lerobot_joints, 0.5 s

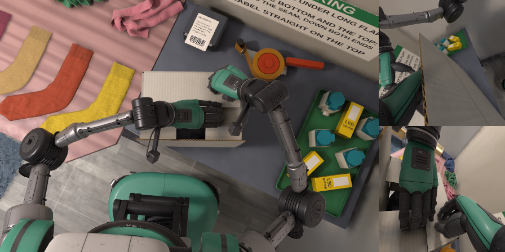R joints 46 46 -21 108 78 -90 -19, 481 -195 248, 0 0 -100, 55 84 0, 14, tips 17 32 125, 21 61 126, 4 60 125, -12 61 122, -27 64 109. L joints 63 14 -58 106 64 -80 -13, 401 -117 218, 14 0 -99, -6 100 -1, 96, tips 15 36 106, 21 -130 107, 4 -131 108, -13 -131 105, -31 -125 83. Torso joints 286. Base. Camera 269 -131 1199, 12 2 -99, 8 -100 -1
{"right_j1.pos": 45.8, "right_j2.pos": 46.0, "right_j3.pos": -20.5, "right_j4.pos": 108.4, "right_j5.pos": 77.6, "right_j6.pos": -89.7, "right_j7.pos": -18.8, "right_grip.pos": 14, "right_thumb_x.pos": 16.6, "right_thumb_y.pos": 31.7, "right_thumb_z.pos": 124.6, "right_index_x.pos": 20.7, "right_index_y.pos": 60.6, "right_index_z.pos": 125.6, "right_middle_x.pos": 3.8, "right_middle_y.pos": 60.4, "right_middle_z.pos": 125.4, "right_ring_x.pos": -12.3, "right_ring_y.pos": 61.3, "right_ring_z.pos": 121.6, "right_little_x.pos": -27.3, "right_little_y.pos": 63.6, "right_little_z.pos": 109.2, "left_j1.pos": 63.2, "left_j2.pos": 14.1, "left_j3.pos": -57.7, "left_j4.pos": 106.1, "left_j5.pos": 63.8, "left_j6.pos": -80.2, "left_j7.pos": -12.8, "left_grip.pos": 100, "left_thumb_x.pos": 14.7, "left_thumb_y.pos": 36.0, "left_thumb_z.pos": 106.1, "left_index_x.pos": 21.2, "left_index_y.pos": -130.0, "left_index_z.pos": 106.6, "left_middle_x.pos": 4.3, "left_middle_y.pos": -130.6, "left_middle_z.pos": 107.9, "left_ring_x.pos": -12.9, "left_ring_y.pos": -131.0, "left_ring_z.pos": 104.9, "left_little_x.pos": -30.7, "left_little_y.pos": -125.2, "left_little_z.pos": 83.1, "t1.pos": 285.6, "forward.pos": 0.0, "left.pos": 0.0, "turn_left.pos": 0.0}

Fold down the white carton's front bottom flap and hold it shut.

{"right_j1.pos": 45.1, "right_j2.pos": 46.1, "right_j3.pos": -20.7, "right_j4.pos": 108.1, "right_j5.pos": 77.3, "right_j6.pos": -89.3, "right_j7.pos": -19.3, "right_grip.pos": 19, "right_thumb_x.pos": 17.1, "right_thumb_y.pos": 27.5, "right_thumb_z.pos": 125.6, "right_index_x.pos": 21.7, "right_index_y.pos": 61.4, "right_index_z.pos": 125.5, "right_middle_x.pos": 3.8, "right_middle_y.pos": 60.4, "right_middle_z.pos": 125.5, "right_ring_x.pos": -12.4, "right_ring_y.pos": 60.9, "right_ring_z.pos": 121.7, "right_little_x.pos": -27.4, "right_little_y.pos": 63.6, "right_little_z.pos": 109.2, "left_j1.pos": 70.1, "left_j2.pos": 11.0, "left_j3.pos": -52.8, "left_j4.pos": 104.6, "left_j5.pos": 68.5, "left_j6.pos": -86.4, "left_j7.pos": -8.8, "left_grip.pos": 100, "left_thumb_x.pos": 14.8, "left_thumb_y.pos": 22.5, "left_thumb_z.pos": 117.2, "left_index_x.pos": 21.2, "left_index_y.pos": -111.8, "left_index_z.pos": 120.6, "left_middle_x.pos": 4.3, "left_middle_y.pos": -112.5, "left_middle_z.pos": 122.0, "left_ring_x.pos": -12.8, "left_ring_y.pos": -111.7, "left_ring_z.pos": 118.6, "left_little_x.pos": -27.8, "left_little_y.pos": -111.7, "left_little_z.pos": 96.9, "t1.pos": 285.1, "forward.pos": 0.1, "left.pos": 0.0, "turn_left.pos": 0.0}
